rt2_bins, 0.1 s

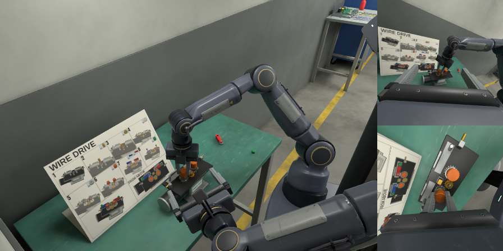R 496 18 941, 0 0 -100, -97 -25 0, 25. L 371 236 1144, 65 -73 -21, -68 -69 26, 110. Base. Camera 196 664 1664, 32 -75 -59, -93 -38 -2

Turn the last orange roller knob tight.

0 128 129 128 128 128 92 175 128 128 128 128 128 128 0 128 128 128
